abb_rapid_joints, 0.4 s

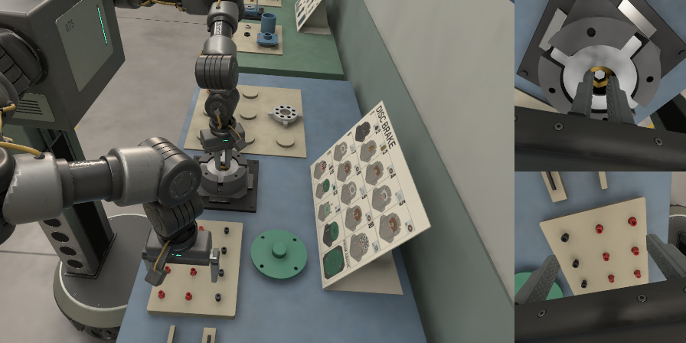R joints 112 60 -127 113 -70 3 47, 446 -435 116, 0 0 -100, -100 -5 0, 110. L joints 96 -12 -112 84 -68 9 123, 465 -66 76, 0 0 -100, -89 -45 0, 17. Torso joints 786. Base. Camera 583 -790 769, -2 72 -70, 99 9 6
T_ROB_R: MoveAbsJ [112.4,59.9,-126.7,112.7,-69.9,3.5,47.1], vmax, fine, tool0;
T_ROB_R: g_MoveTo 110.0;
T_ROB_L: MoveAbsJ [96.2,-11.9,-111.5,83.7,-68.1,8.5,123.1], vmax, fine, tool0;
T_ROB_L: g_MoveTo 17.4;
Set_torso [786.0];
Set_base [0.0,0.0,0.0];

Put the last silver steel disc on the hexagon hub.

T_ROB_L: MoveAbsJ [94.9,-12.2,-112.3,83.0,-67.5,7.6,122.6], vmax, fine, tool0;
T_ROB_L: g_MoveTo 20.2;
